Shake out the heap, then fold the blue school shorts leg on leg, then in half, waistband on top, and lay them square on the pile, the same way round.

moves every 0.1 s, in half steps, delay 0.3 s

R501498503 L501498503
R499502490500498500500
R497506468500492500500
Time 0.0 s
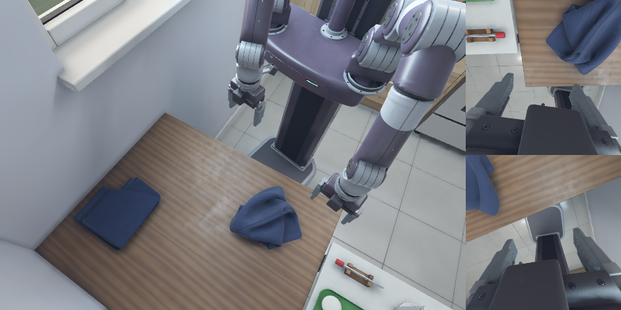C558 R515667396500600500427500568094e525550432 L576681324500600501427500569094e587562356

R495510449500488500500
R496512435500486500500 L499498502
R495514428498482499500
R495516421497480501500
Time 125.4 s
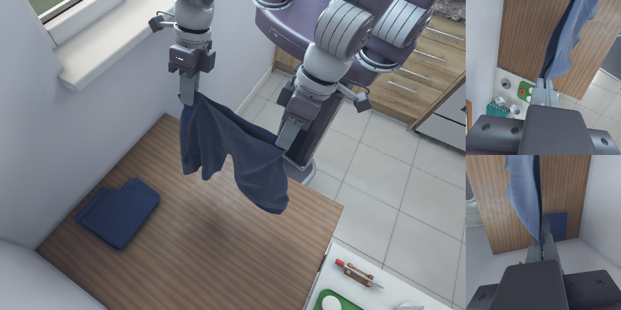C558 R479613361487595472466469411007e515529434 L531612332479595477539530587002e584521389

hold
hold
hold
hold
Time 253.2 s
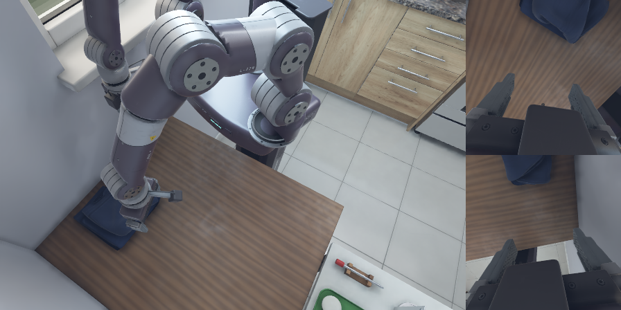C558 R434655382500600500417500555094e453537408 L452672317497600506527495596091e488558335

L499488502496520500500
L501490503497518498500
L502494501
L502496501
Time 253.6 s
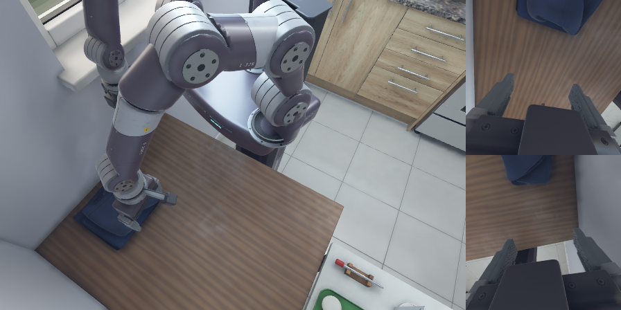C558 R434655381500600500417500555094e453537408 L451669316499600501545499589094e488556337

hold
hold
hold
hold
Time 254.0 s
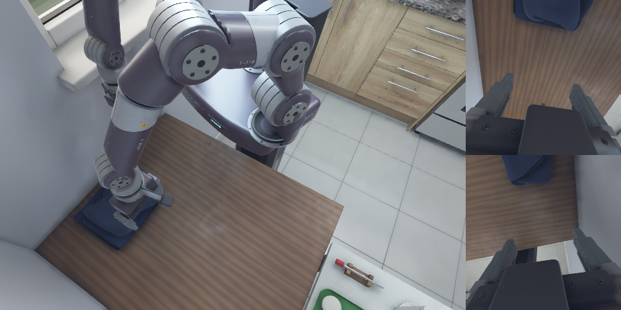C558 R434655381500600500417500555094e453537408 L451668316500600500550500586094e488556337

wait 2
L502500504
hold
L502498501
hold
R495506485 L502498501
R481518457496500502500
R468526436495498504500
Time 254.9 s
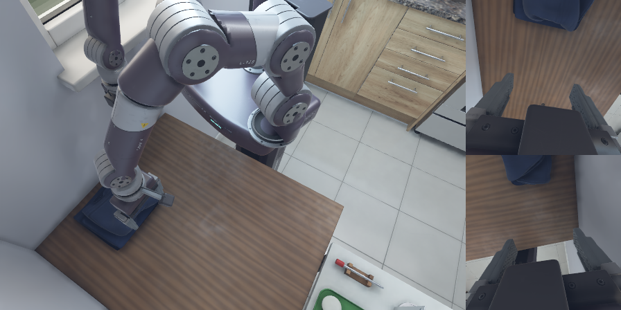C558 R434655381500600500417500555094e453537408 L451668316500600500550500587094e488556337

R464530431494498503500
R467532433494498503500
R469532437494498503500
R470532439493498505497
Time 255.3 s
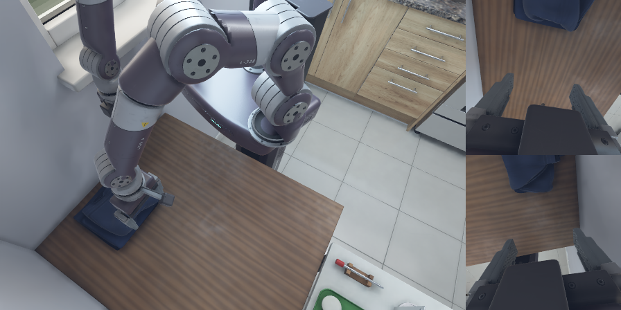C558 R430659374499600499416499555094e449540401 L451668317500600500550500587094e488556337

R471532442493500505500
R472534445493500505500
R471536446493498505500
R473536450494498503500
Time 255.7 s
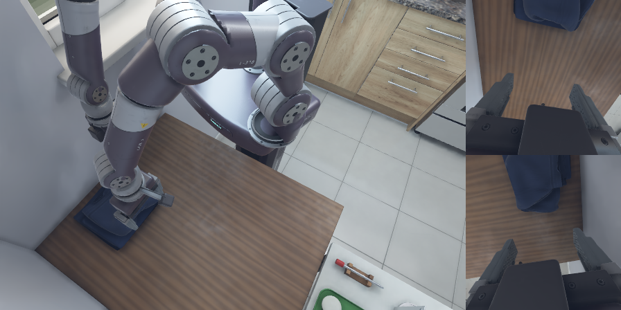C558 R423666360497600495416500554091e444548391 L451668316500600500550500587094e488556337

R477536452494498503500
R477536455493498505497
R478538458493498505500
R481538461493500505500
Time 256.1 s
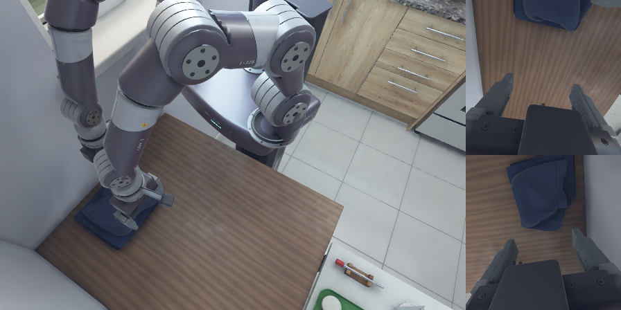C558 R416675347495599491415500553091e438559381 L451668316500600500550500587094e488556337

R482540467494500503500
R483540469494498503500
R485540470494498503500
R487540474493498505497
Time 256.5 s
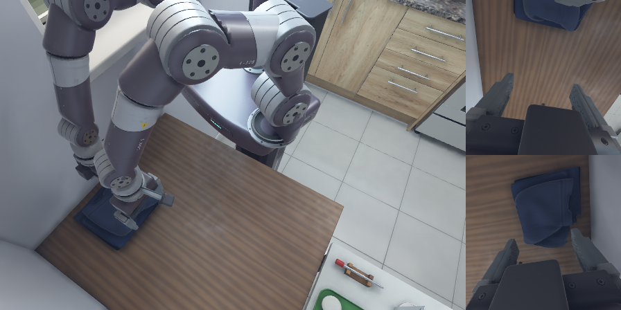C558 R412682339492599487415500552088e436566377 L451668316500600500550500587094e488556337

R490540478493498505500
R492540482494500503500
R493542484494500503500
R493542489
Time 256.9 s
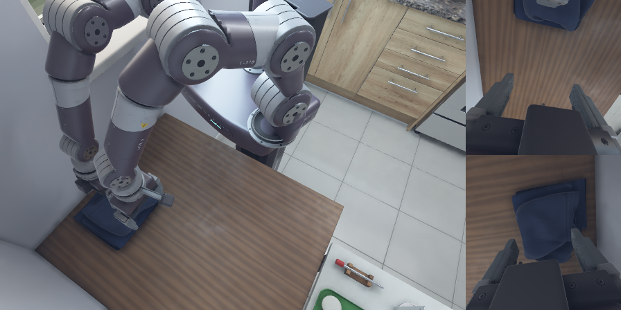C558 R409693332490598483414500551085e433577372 L451668316500600500550500587094e488556337

R493544492496498502500
R495546493
R497548494
R499548495
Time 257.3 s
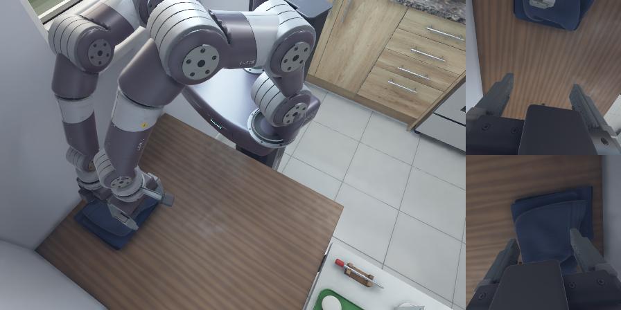C558 R407701329488597480414500551085e432584370 L451668316500600500550500587094e488556337

R501550498
R502538501
R501518503
hold
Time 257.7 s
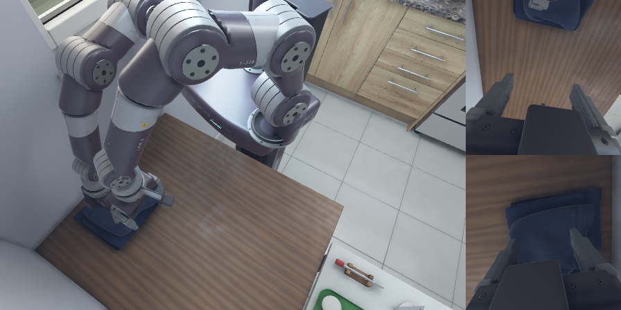C558 R406711327488597479413500550085e431594368 L451668316500600500550500587094e488556337

hold
hold
R502498501
hold
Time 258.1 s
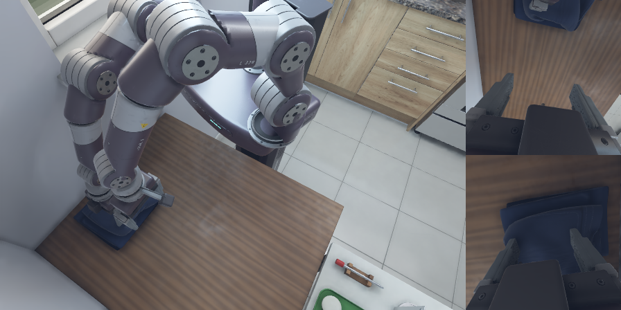C558 R406717327488597479413500550085e430599367 L451668316500600500550500587094e488556337

R502504501
R502512501
R502516501
R501518503
R499518502
R501516503
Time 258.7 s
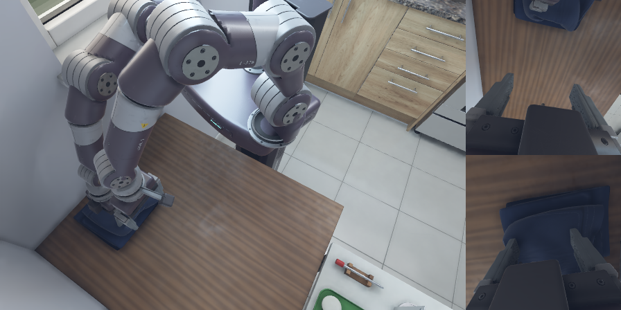C558 R406718327488597479413500550085e430601367 L451668316500600500550500587094e488556337

hold
R502502501
hold
hold
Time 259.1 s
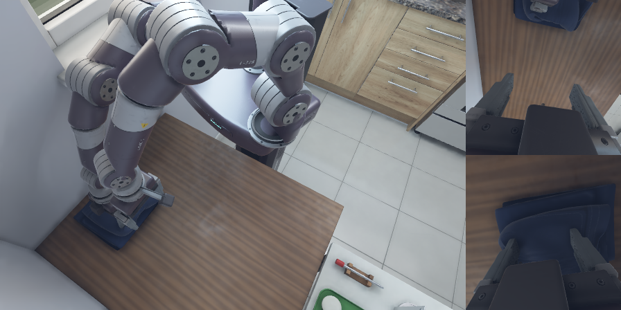C558 R406722327488597479413500550085e430604367 L451668316500600500550500587094e488556337

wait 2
R499504502
R499506502
R498504499
hold
R498502496
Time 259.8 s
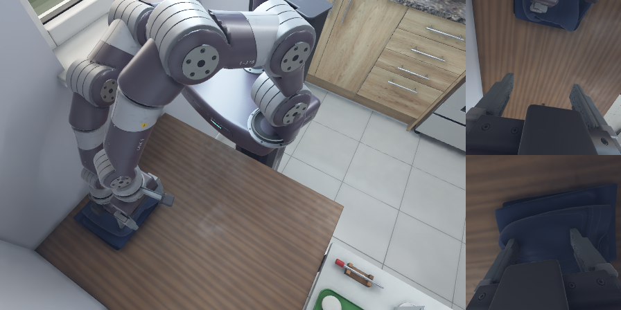C558 R406723327488597479413500550085e430605367 L451668316500600500550500587094e488556337

R496502495
R494500494
R492500493
R493502492
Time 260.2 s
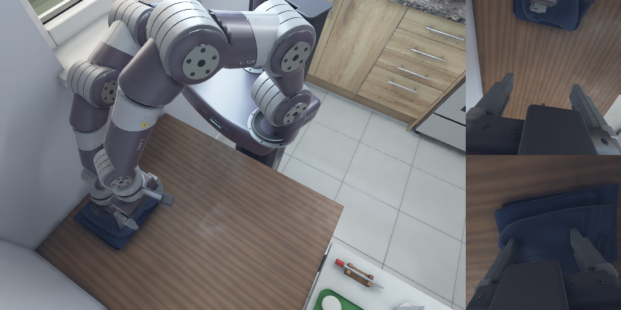C558 R406723326488597479413501550085e430606367 L451668316500600500550500587094e488556337

R494500490
R493500489
R491500488
R489500487
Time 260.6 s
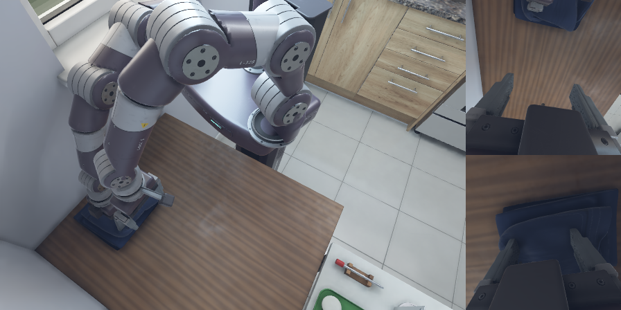C558 R405723325489597479413501550085e430607366 L451668316500600500550500587094e488556337

R490500485
hold
hold
R500498500
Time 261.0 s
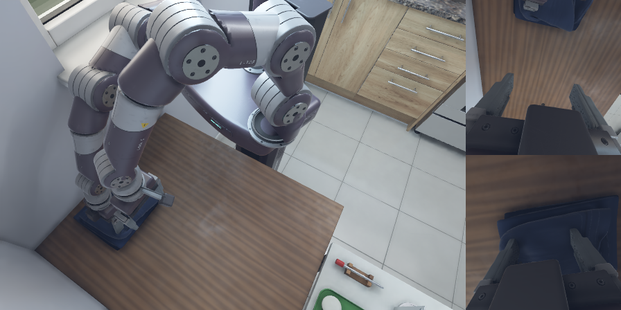C558 R403723322489597479413501550085e430609366 L451668316500600500550500587094e488556337

hold
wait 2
R500480500
R501458503
R501448503
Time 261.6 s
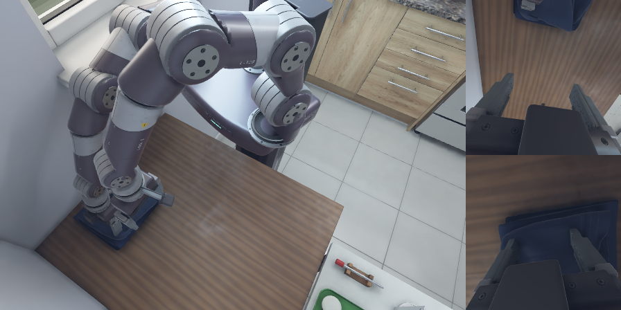C558 R402723321488597479413500550085e430609366 L451668316500600500550500587094e488556337

R502450504
R502450504
R504452505
R505452507503502499500
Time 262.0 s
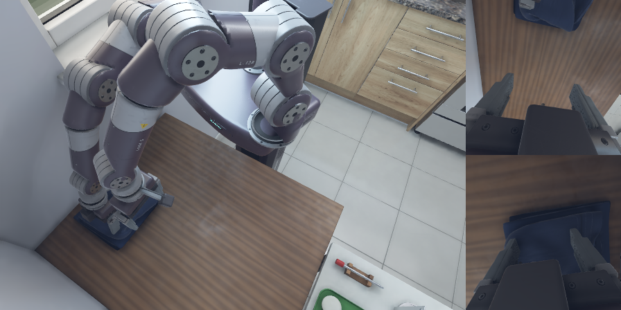C558 R402717321488597479413500550085e430603366 L451668316500600500550500587094e488556337

R506452510505502499500
R506452513506502497500
R508454518505500496503
R512454523505500496500
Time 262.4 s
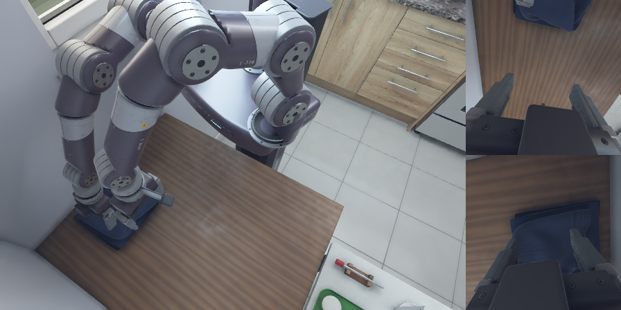C558 R403705322488597480414500551085e431591367 L451668316500600500550500587094e488556337

R514454529506502497500
R516456532506502497500
R519456536506502497500
R521454540506502497500
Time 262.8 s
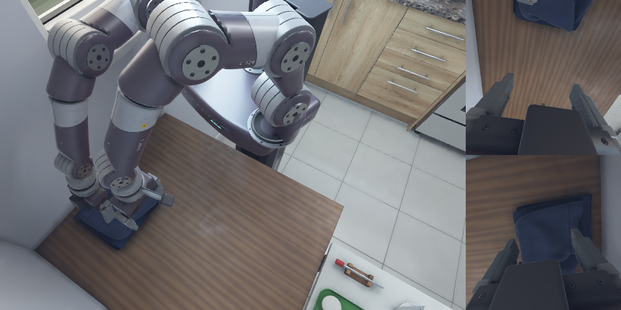C558 R404697325490598483414500551088e432583369 L451668316500600500550500587094e488556337

R522454542505502496503
R523456548505500496500
R526458552506500497500
R528456555506502497500
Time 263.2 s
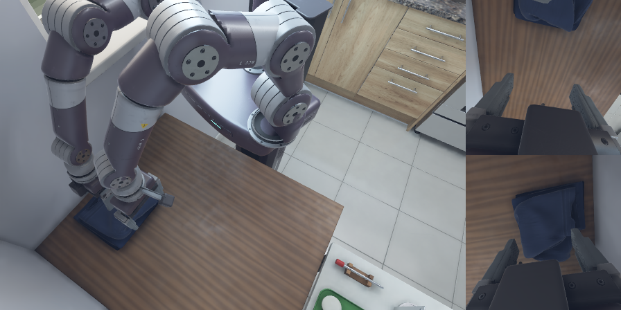C558 R408687332492599487415500552088e434573373 L451668316500600500550500587094e488556337

R531456559507502495500
R532458562507502495500
R531458566506502497500
R532458569505502496500
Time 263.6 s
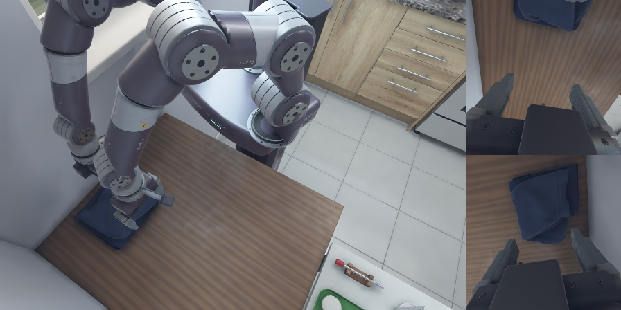C558 R413678342494599490415500553091e437562380 L451668316500600500550500587094e488556337

R535458571505500496500
R538458575506500497500
R539458577506502497503
R539458580507502495500
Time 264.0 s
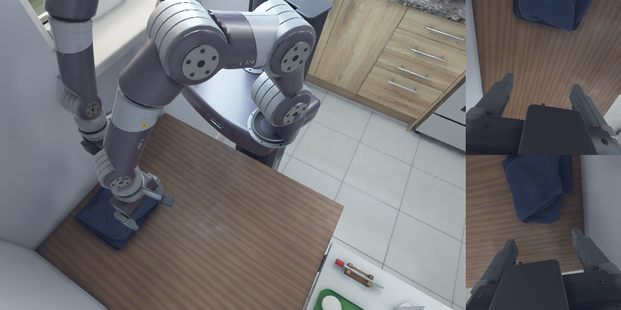C558 R419669356496600494416500554091e441552388 L451668316500600500550500587094e488556337

R539462577507502495500
R525478549
R510492519
hold
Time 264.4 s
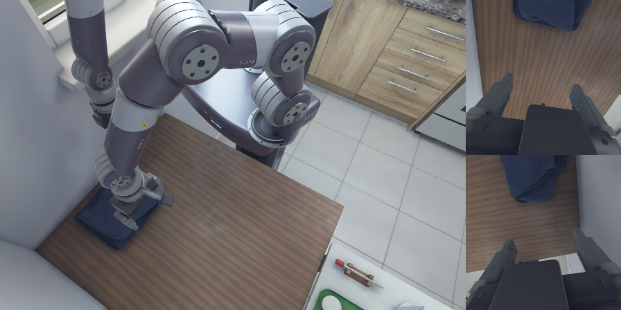C558 R427661372499600498416500555094e447542400 L451668316500600500550500587094e488556337

hold
hold
R503498502
hold
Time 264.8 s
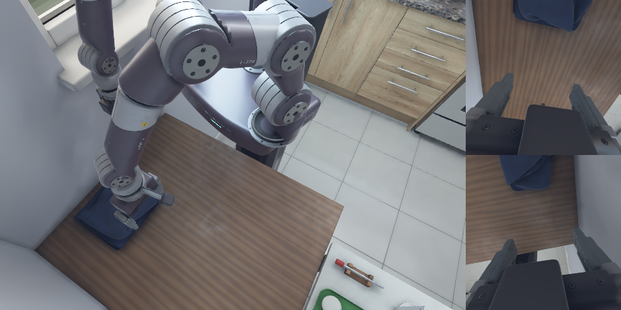C558 R430658378500600500417500555094e450539405 L451668316500600500550500587094e488556337

hold
hold
hold
hold
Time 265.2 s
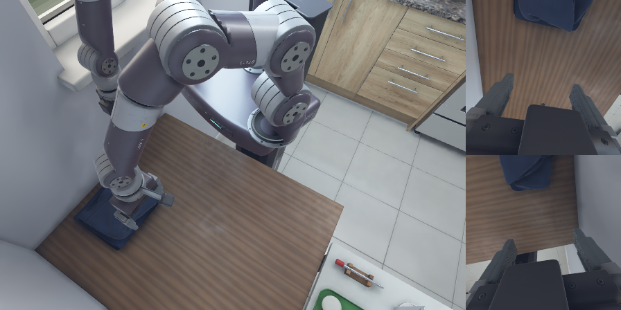C558 R430658378500600500417500555094e450539405 L451668316500600500550500587094e488556337

hold
hold
hold
hold
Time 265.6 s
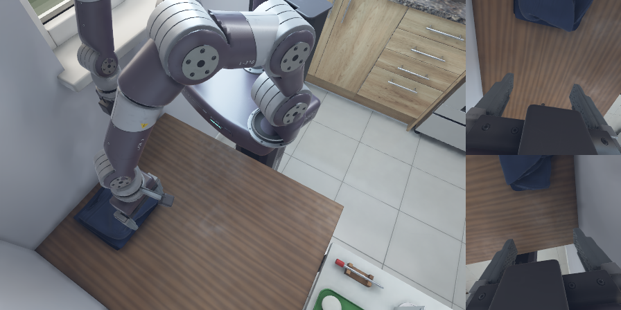C558 R430658378500600500417500555094e450539405 L451668316500600500550500587094e488556337

hold
hold
hold
hold
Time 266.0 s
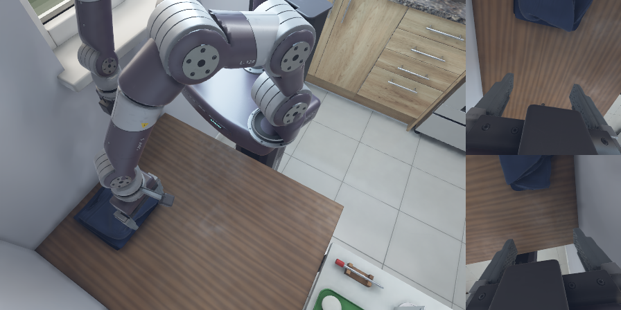C558 R430658378500600500417500555094e450539405 L451668316500600500550500587094e488556337

hold
hold
hold
hold
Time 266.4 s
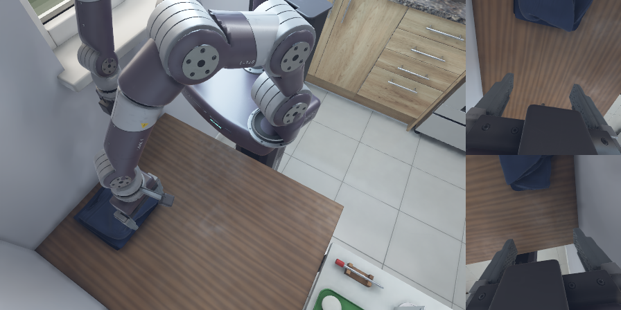C558 R430658378500600500417500555094e450539405 L451668316500600500550500587094e488556337

done
